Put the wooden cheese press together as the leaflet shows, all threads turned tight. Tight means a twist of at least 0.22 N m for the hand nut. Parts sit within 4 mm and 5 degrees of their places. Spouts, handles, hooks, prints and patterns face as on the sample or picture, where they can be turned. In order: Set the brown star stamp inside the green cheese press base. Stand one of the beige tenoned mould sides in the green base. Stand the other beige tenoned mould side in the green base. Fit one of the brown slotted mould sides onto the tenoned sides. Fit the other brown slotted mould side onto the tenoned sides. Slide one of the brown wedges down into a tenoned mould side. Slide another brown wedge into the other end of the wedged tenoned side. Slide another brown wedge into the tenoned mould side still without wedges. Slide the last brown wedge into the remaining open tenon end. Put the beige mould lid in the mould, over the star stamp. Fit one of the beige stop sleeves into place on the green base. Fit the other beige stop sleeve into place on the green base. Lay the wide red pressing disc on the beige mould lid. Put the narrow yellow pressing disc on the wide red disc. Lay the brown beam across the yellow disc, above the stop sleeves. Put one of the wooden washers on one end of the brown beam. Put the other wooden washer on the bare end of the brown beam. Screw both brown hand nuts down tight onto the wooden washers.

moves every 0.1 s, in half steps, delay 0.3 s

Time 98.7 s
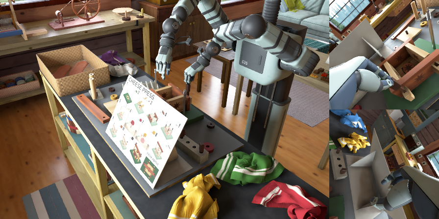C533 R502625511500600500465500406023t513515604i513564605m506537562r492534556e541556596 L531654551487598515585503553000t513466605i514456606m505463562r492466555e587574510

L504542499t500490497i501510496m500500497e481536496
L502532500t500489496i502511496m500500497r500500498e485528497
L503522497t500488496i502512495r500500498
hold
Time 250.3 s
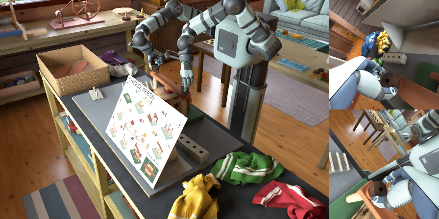C533 R489647581501600500579499562019t512518604i514561605m505537559r492534552e513581618 L524647525500600501492499600020t512484604i514441605m505463559r491466553e576560549

R502498500500612500500m500500498r500500498 L500500502500612502500i501521493m500500498r500499498
R500498500498612500500m500500498 L500500502500612502500m500500498r500499498
R500498500498612500500 L500500502500612502500e583534393
R500498500500612500500m500501498r500501498 L502500500498612502500t503476493m500499498r500499498
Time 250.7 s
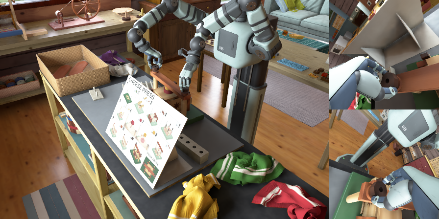C533 R489647581501600500599499487019t512518604i513561605m505537555r492534550e508575636 L524647525501600500564499577019t512484604i514441605m505463556r491466551e594554532

R500498498500612500500 L502500500498614502500
R500498498498612500500 L500500500498614502500
R500498500498612502500 L500500500498614502500
R500498500500614502500r500501499 L502500500498614502500
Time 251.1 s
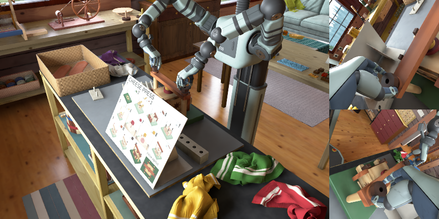C533 R489647581500600500559500419019t513518604i512561605m505537553r492534548e511567654 L524647525501600500600499507020t514484605i512441605m505462553r491464548e608562514

R500500500500612500500e534466497 L502500500498612500500t498476493r500500499
R500498500498614500500 L502500500498614500500
R500498500498612500500 L502500500498614500500
R500498500500612500500 L504500499498614500500
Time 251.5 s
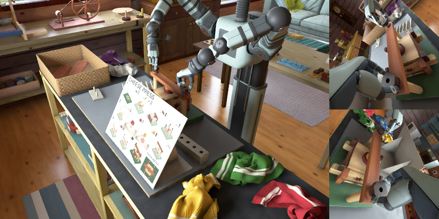C533 R489648581500600501482501402019t513517604i512561605m505538553r492535547e519559659 L524647525500600500574500433019t516483604i512440605m505462553r491464548e604568509

R500500500500614500500 L504500499498614498500t496478494i504523493
R500500500500614500500 L504500499498612498500
R500498502498616500500 L502500500498614498500
R502498502498616500500 L502498500497614497500
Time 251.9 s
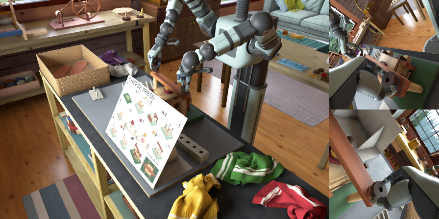C533 R489648582500600501417501444019t513517604i512561605m505538553r492536546e530552641 L524647525499600500503500400019t515482604i512439605m505462553r491464547e587573515

R502500502500614500500 L502498502495614497500
R502500502500614500500 L502498502496614499500e441510577
R504498501500606500500 L502496502498604498500t504479494i504525492
R504500501500570500500 L503496503498568498500
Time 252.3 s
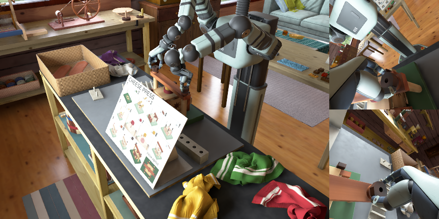C533 R489648582500600500401500513020t513517604i512561605m505538553r492536546e537554624 L524647525499600501437500422019t510482604i512438605m505462553r491464547e575577523

hold
L504496501498504500500
L504496499500500500500
hold
